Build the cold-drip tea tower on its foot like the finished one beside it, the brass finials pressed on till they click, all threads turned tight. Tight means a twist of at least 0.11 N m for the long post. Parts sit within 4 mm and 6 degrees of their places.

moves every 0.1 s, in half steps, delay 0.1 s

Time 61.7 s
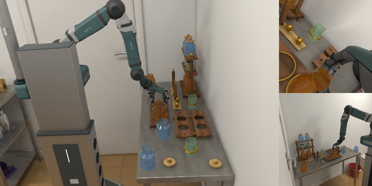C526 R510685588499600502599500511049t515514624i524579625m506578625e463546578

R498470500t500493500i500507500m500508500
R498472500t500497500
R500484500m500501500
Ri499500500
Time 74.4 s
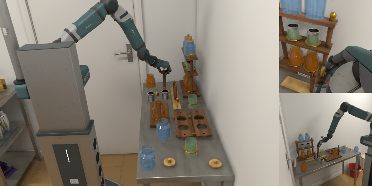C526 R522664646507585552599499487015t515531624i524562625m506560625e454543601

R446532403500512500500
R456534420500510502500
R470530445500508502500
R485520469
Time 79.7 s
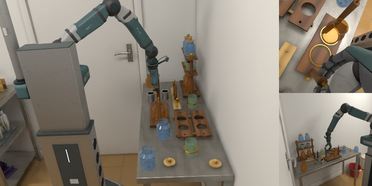C526 R511676629530580552460560431025t515527624i524565625m506568625e456546601

R495500503500564498500
hold
hold
R500502498500500498500
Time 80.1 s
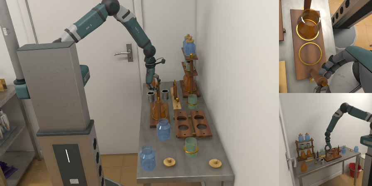C526 R511676629547581537437559450024t514527624i524564625m506568625e456546602

hold
Rt501510498i499496499m500493498
R502500498500496498500t500503499i500499499m500498499
R502500498502486498500t500499500i500501500m500501500
R505500495503450496500t500497500i500503500m500504500
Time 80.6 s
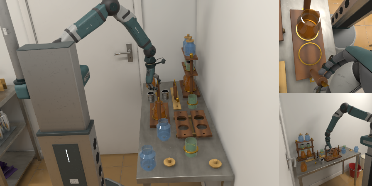C526 R511676629546581537437559450025t514526624i524564625m506568625e456546602

R509500493502414498500i500503500
R511500496500396500500i500502500
R510500498500390500500
R510500500500388500500
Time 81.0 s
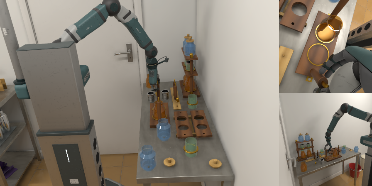C526 R512676629520580556472560425031t514523624i524568625m506571626e457547599

R512500502500386500500i500503500
R512500504500386498500
R509500505500386498500t501499501
R507500507500388500500
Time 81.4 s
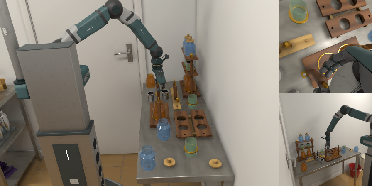C526 R512676629471580553538560430033t514523624i524570625m506572626e460550597

R507500509500388500500
R504500511500386500500i500501501
R500500512500386500500
R498500512500388500500
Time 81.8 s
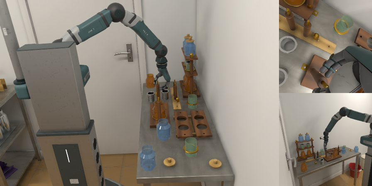C526 R513676629440580507579561490035t515522625i524571625m506572626e462556600

R496500512500388498500
R495500509500388498500
R493498509500388500500
R491498507500386500500
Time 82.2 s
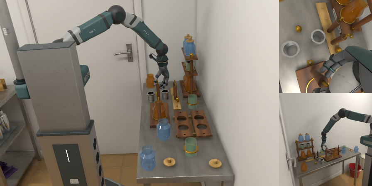C526 R512676630455580460560560553035t515522625i524572626m506572626e461558604

R489500504500386500500
R490500502500388500500
R488500500500388500500
R488500498500388500500
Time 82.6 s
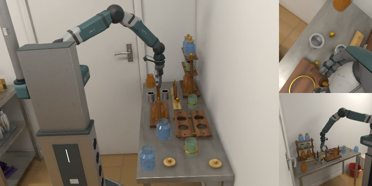C526 R512676630494580440509560579035t515522625i524572626m506572626e459557606

R489500494500386500500
R491500495500386500500
R491500493500388500500
R495498491500388500500
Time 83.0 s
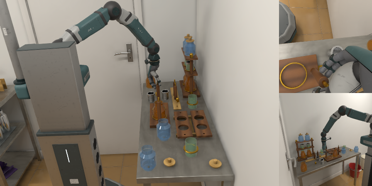C526 R511676630546580460441560553035t515522625i524572626m506572626e456551607

R498500488498388500500
R500500488498388502500
R500500490498396502500
R501500494500434500500
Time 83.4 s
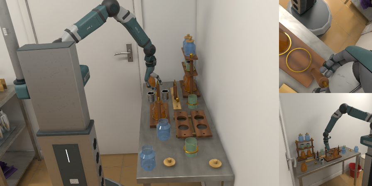C526 R511676629560580507421560491035t515522625i524572626m506572626e455547605

R500500498500476500500
R500500500500496500500
hold
Rt500506500i500493500m500495500
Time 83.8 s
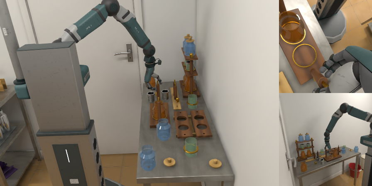C526 R511676629557580518424560476035t515522625i524572626m506572626e455547604

hold
Rt500506500i500493500m500494500
Rt500500499i500493499m500499499
R502500500t500506498i499496498m500496498
Rt501513497i499495498m500493497
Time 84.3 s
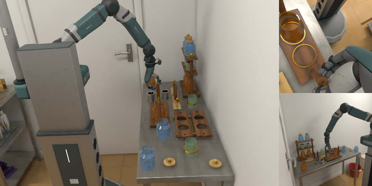C526 R511676629557580518424560476027t515524624i525564626m506569626e455547604

R502498502500508498500
R499498506500546498500i499495499m500492498
R498500510500588498500t501512497i499493498m499490497
R502500512500608498500t501513497i498493498
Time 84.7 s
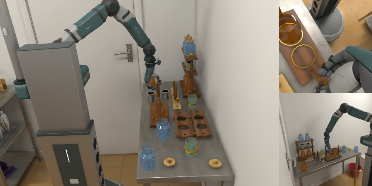C526 R511676629560580504420560494025t515528624i524564625m507570626e455548606

R504500513500612498500t501514496i498493498m500489496
R506500511500614498500
R509500509501614496500
R511500508501614496500
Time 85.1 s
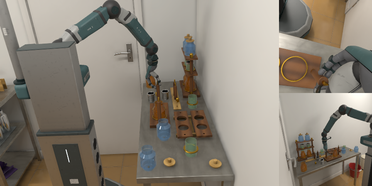C526 R511676630542580457442560555024t515528624i524564625m506570626e457553608

R514500504500612498500
R514500502500612498500
R514502500500612498500
R515500496500612498500
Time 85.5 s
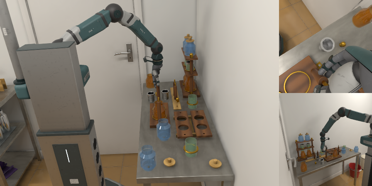C526 R512676630497580440503560580024t515528624i524564625m506570626e460557606

R513500494500614500500
R513500492500614500500
R512500488500614500500
R508500487500614502500
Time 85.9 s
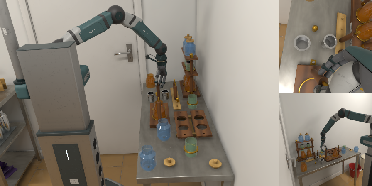C526 R512676630458580458557560557024t515528624i524564625m507570625e461558604

R506500487500612502500
R502500484500612502500
R500500484500612502500
R496500485499614504500
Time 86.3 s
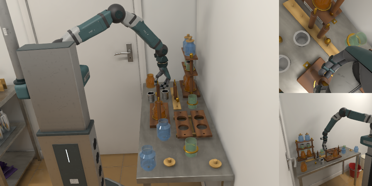C526 R513676630442580510579559487024t515528624i524564625m507569625e462554599

R494500487499614504500
R492500489499614504500
R489500490500612502500
R487500492500612502500
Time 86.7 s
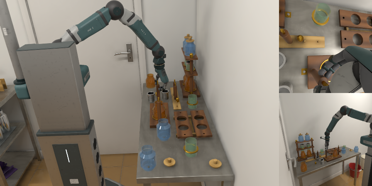C526 R513676629464580548549560437024t515527624i524564625m507569625e461551597

R486500496500612502500
R488500500500614502500
R488500502500614500500
R487500504500614500500
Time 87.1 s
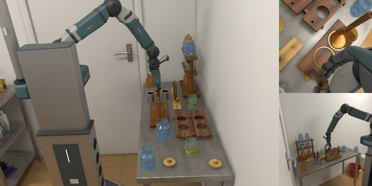C526 R512676629511580559485560421024t515527624i524564625m507569625e458547599

R491500507500604500500
R495500505500566498500
R498500502
hold
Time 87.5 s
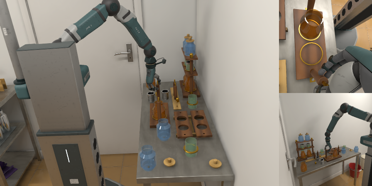C526 R512676629547580537437559450024t515527624i524564625m507569625e456546602

Rt501509499i499495499m499492498
Rt501507499i499497499m500494498
R500500500500496498500t500503500i500499500m500498500
R500500500500486498500t500500499i500501500m500501500
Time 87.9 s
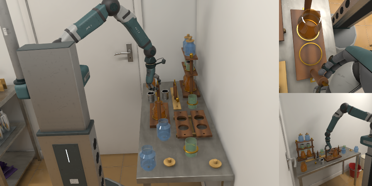C526 R512676629547580537437559450025t515527624i524564625m506569625e456546602

R505500497502452498500t500497500i500503500m500504500
R507500495502416498500i500503500
R509500495500396498500t500498500m500501500
R511500496500390500500
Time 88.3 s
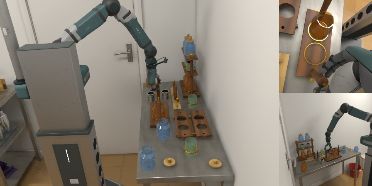C526 R512676629526580554465560428031t515524624i524567625m506573625e457547600

R512500500500388500500m500499500
R512500502500386500500
R510500504500386500500i500503500
R507500505500386500500i500504500
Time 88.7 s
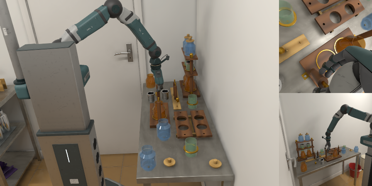C526 R512676629477580555530560426031t515523624i524568625m506572625e460550598

R507500507500388500500t500501500
R507500509500388500500
R504500511500386498500
R502500512500388498500
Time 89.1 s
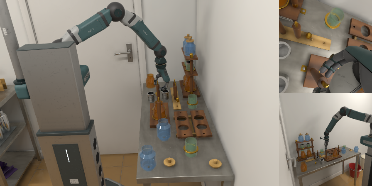C526 R513676629445579525572561466033t515524624i524571625m506572625e462554598

R498498512500388500500
R496500512500388500500
R495500509500388500500t500499500
R493500509500386500500
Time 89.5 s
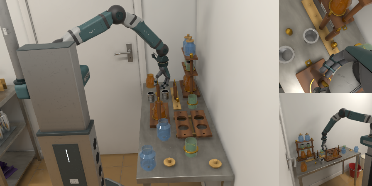C526 R512676630444580476573560531032t515524624i524571625m506572625e462558602

R491500507500388500500
R489500504500388500500t500499501
R490500502500388500500t500499501
R490500500500388500500
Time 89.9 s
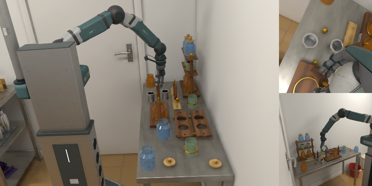C526 R512677630481580443525560576034t515523624i524571625m506572625e460558606

R488500498500386500500
R488498496500388500500
R489498492500388500500
R491500491500388500500
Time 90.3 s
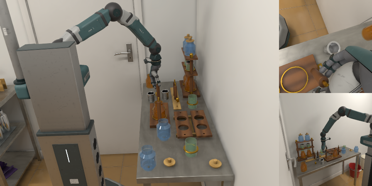C526 R512676630531580448460560569034t515522625i524571625m506572625e457554608

R495500491500386500500
R498500490500386500500
R500500488500388500500
R500500490500396500500
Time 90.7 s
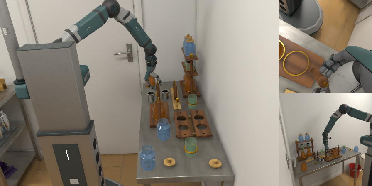C526 R511676629560580495421561507034t515522625i524571625m506572625e455548605

R501500494500434500500
R500500498500476500500
hold
hold
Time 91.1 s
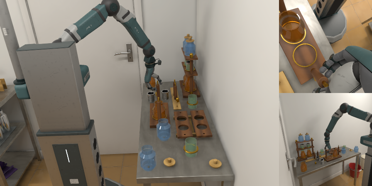C526 R511677629558580519424561476034t515522625i524571625m506572625e455547604

R500498500t500506500i500495500m500495500
R500498500500502502500
Rt500503500i500494500m500495500
R500500500500500500500t500500499i500494500m500500499
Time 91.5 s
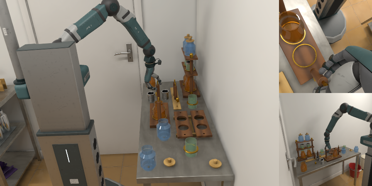C526 R511676629557580518424560476028t515525625i524567626m506570626e455547604

Ri500494500m500500499
R502500502500508500500t501506499i499499499m500496499
R501500506500546500500t501511498i499498499m500494499
R500500510500588498500t501512498i499497499
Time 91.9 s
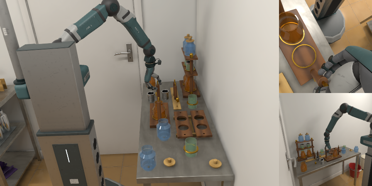C526 R511676629559580510421560487025t515527624i524564625m507570626e455547605

R502500512500610498500t501511498i499495499m499492498
R504502513500614498500t501512497i499494498m499491497
R506502511500614498500t501513497m500489497
R511502510500612498500t501514496i499493498m500489496
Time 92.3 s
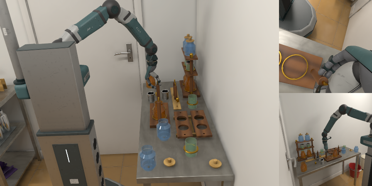C526 R511676629547580462437560549024t515528624i524564625m506570626e456552607

R513502508500614498500
R514502504501614496500
R514502502501612496500
R514502498500612498500
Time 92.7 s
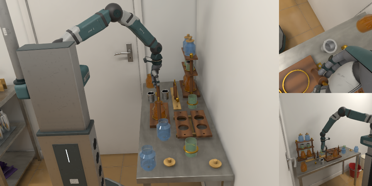C526 R511676630503580440496560580024t516528624i524564625m507570626e459556607

R515502496500612498500
R513502492500612500500
R512502490500614500500
R510502487500614500500
